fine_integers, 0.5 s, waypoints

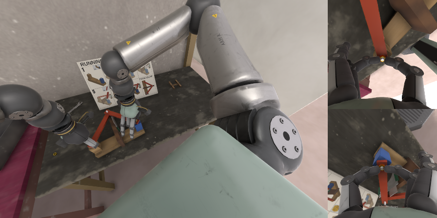R 430 -125 114, 0 -1 -100, -54 84 -1, 7, tips 0 -14 128, 23 85 141, 0 11 130, -23 85 141. L 458 93 104, 0 -1 -100, -89 -46 0, 7, tips 0 13 129, 23 -78 145, 0 -12 130, -23 -86 142. Base. Camera 113 -48 586, 48 -39 -79, -63 -78 0
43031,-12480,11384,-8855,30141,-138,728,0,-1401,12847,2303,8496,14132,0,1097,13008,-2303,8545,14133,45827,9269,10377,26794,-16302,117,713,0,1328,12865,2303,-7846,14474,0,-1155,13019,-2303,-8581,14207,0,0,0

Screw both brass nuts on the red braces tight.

43070,-12464,11298,-10744,29530,-137,910,0,-1490,12847,2303,8530,14178,0,1202,13014,-2303,8561,14095,45931,9241,10205,27779,-14552,101,904,0,1425,12863,2303,-7856,14466,0,-1260,13019,-2303,-8680,14207,51,24,0
